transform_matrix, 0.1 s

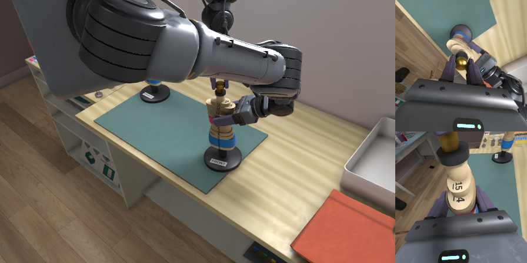R 343 129 215, -67 61 -42, 67 74 0, 62. L 345 134 334, 0 0 -100, 94 -33 0, 29. Base. Camera -22 -716 948, 24 72 -65, 93 -37 -7
right matrix: -0.310 0.671 -0.673 0.343 0.286 0.742 0.607 0.129 0.907 -0.004 -0.422 0.215; gripper: 0.062
left matrix: 0.334 0.943 0.000 0.345 0.943 -0.334 -0.001 0.134 -0.001 0.000 -1.000 0.334; gripper: 0.029
base: 0.000 0.000 0.000

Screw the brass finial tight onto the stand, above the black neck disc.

right matrix: -0.312 0.670 -0.674 0.343 0.285 0.743 0.606 0.129 0.906 -0.003 -0.422 0.215; gripper: 0.052
left matrix: 0.719 0.695 -0.001 0.345 0.695 -0.719 -0.001 0.134 -0.001 0.000 -1.000 0.334; gripper: 0.000
